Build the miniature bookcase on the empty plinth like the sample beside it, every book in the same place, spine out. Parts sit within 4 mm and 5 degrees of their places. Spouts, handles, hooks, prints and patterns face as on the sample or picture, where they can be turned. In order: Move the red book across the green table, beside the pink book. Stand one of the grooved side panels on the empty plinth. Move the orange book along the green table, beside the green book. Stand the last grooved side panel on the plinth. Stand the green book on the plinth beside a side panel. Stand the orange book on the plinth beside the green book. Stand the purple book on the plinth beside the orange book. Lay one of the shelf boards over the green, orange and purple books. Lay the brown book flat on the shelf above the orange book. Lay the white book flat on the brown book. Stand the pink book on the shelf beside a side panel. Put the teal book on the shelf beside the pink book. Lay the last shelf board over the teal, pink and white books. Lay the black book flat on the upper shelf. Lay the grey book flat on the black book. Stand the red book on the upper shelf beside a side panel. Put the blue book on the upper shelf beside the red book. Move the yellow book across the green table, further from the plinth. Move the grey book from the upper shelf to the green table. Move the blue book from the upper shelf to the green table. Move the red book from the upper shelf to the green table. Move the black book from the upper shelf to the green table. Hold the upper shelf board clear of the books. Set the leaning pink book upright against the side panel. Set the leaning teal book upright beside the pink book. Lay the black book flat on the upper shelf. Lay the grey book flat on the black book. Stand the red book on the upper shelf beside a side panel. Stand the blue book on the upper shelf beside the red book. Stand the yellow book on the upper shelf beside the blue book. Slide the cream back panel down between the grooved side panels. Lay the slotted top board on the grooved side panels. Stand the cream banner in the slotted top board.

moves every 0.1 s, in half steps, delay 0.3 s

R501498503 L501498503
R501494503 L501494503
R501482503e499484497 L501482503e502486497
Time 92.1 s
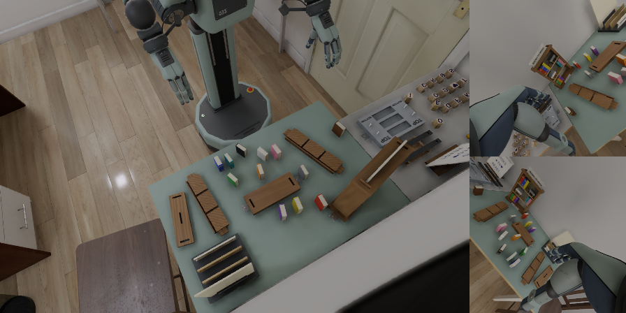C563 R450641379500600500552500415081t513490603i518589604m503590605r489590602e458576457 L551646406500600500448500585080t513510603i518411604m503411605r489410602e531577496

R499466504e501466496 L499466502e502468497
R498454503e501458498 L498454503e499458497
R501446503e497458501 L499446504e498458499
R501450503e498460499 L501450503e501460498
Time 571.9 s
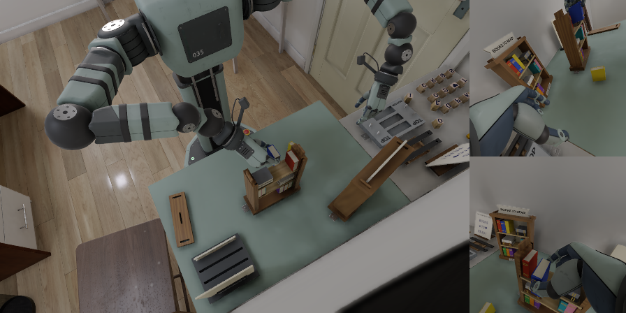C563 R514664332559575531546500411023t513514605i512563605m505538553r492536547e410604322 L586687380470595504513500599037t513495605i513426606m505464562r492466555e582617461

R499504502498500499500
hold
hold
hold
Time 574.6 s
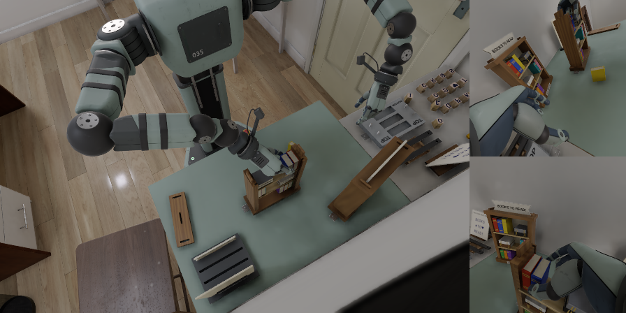C563 R521669329559575530546499411034t513507605i512571606m505537555r492535549e417609321 L586687380470595504513500599037t513495605i513426606m505464562r492466555e582617461

R496486500m500500502r500500502 L487498498501496498500
R491474500 L475498496502490496500
R479466496497498501500m500500501 L457498492504480493500
R463462490495494502500 L438498486506470492500
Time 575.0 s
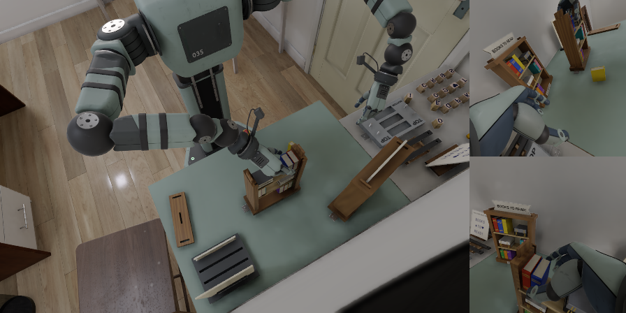C563 R521669329559575530546499411038t513505605i512573606m505537561r492533554e417609321 L586687380470595504513500599037t513495605i513426606m505464562r492466555e582617461

R434458480492488503500 L414500479508462488500
R412456471488484505500 L396506474508454484500
R400454467486482506500 L389510470507452481500
R399456469486480506500 L393514472507454481500
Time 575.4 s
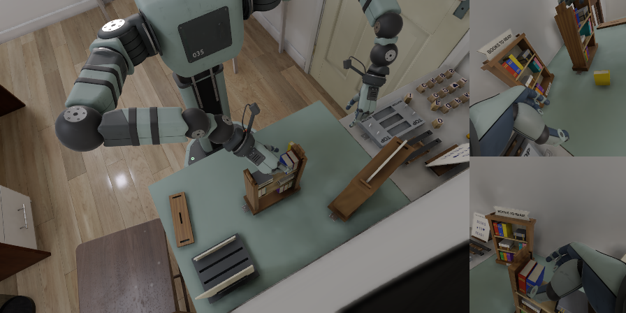C563 R517662328558576530548497412038t513505605i512573606m505537562r492534555e412604322 L578688377473596503499497600037t513495605i513426606m505464562r492466555e581617464

R409472471487482507500 L412518475504462484500
R422488473490484506500 L428520479501470485500
R429496477492486507500 L436522481500474487500e471502332
R420506472491486509500 L438528481500476487500e444498312
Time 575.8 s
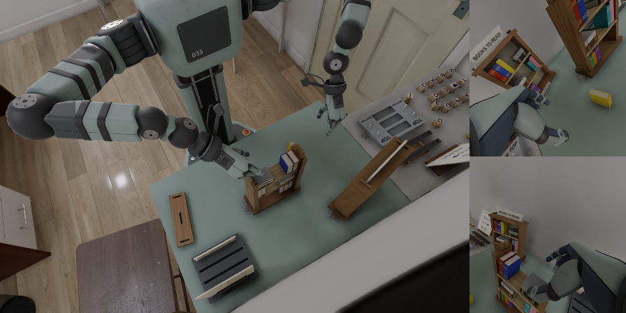C563 R497653321551581529559491420037t513505605i512573606m505537562r492534556e389599328 L555690371485599502464493593037t513495605i513426606m505464562r492466555e584617451

R404522469491484509500 L439538482500478487500e409494309
R392538465492482512500e441538540 L454538485499482488500e408496351
R393550463492480512500e456534534 L475530492e444498424
R400558467494480512500e466528527 L493520501
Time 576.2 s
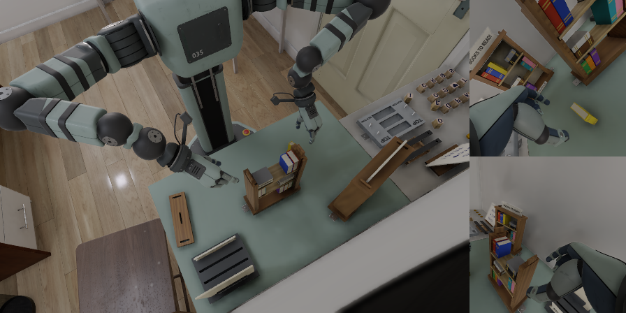C563 R479652315543586528569489428037t513505605i512573606m505537562r492534556e373602335 L541696367495600501446497584037t513495605i513426606m505464562r492466555e578616414

R407560470494482512500e476524521 L502508505500498500500
R411568472494484512500e486516515
R410572470494484512500
R415570468495486511500
